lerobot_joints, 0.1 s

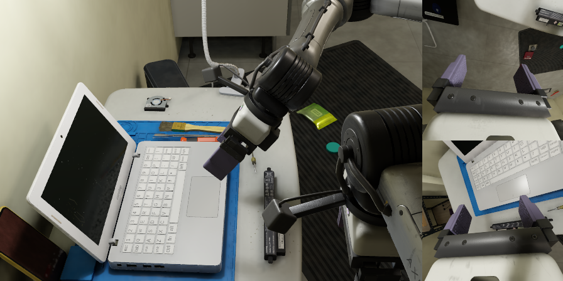R joints 86 37 -88 108 54 -70 92, 597 -105 167, 61 17 -78, -14 -94 -32, 94. L joints 103 42 -84 119 106 -98 79, 422 151 267, 0 0 -100, 0 -100 0, 94. Torso joints 158. Camera 545 461 746, 9 -72 -69, -100 -7 -6
{"right_j1.pos": 86.2, "right_j2.pos": 36.8, "right_j3.pos": -87.5, "right_j4.pos": 108.1, "right_j5.pos": 53.7, "right_j6.pos": -69.8, "right_j7.pos": 91.5, "right_grip.pos": 100, "left_j1.pos": 102.6, "left_j2.pos": 41.8, "left_j3.pos": -83.6, "left_j4.pos": 119.2, "left_j5.pos": 105.6, "left_j6.pos": -98.1, "left_j7.pos": 79.0, "left_grip.pos": 100, "t1.pos": 158.2}

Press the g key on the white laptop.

{"done": true}
